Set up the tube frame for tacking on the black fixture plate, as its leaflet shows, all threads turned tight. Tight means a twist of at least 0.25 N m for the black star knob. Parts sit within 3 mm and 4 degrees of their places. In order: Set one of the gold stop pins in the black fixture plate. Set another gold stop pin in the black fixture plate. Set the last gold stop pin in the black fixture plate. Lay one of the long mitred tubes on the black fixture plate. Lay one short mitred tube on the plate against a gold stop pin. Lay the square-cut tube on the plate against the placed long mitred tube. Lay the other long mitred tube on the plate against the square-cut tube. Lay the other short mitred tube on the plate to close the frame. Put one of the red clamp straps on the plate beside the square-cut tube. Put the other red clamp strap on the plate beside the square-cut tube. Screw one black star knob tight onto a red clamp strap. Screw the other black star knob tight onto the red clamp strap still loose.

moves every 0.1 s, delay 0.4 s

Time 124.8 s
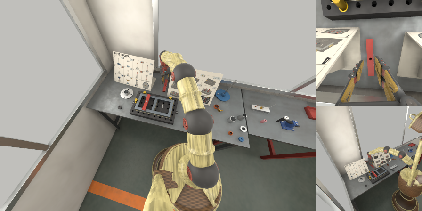C561 R520702432509600498403509522038e531590337

R501498499
hold
hold
hold
hold
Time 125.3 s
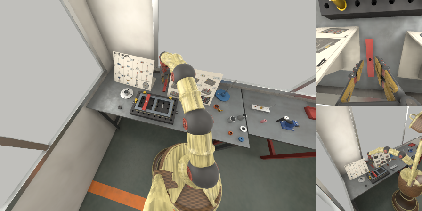C561 R519703432509600498403509522038e531591338

R501504499
R501511499
R502520500
R502523500
R501519499
R501512498
R500503499
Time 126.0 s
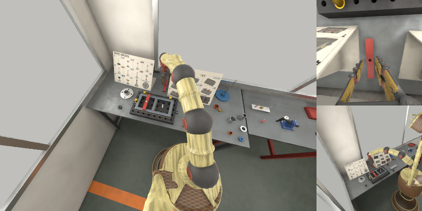C561 R519707432509600498403509522038e531592339

hold
hold
R501498499500500500477
hold
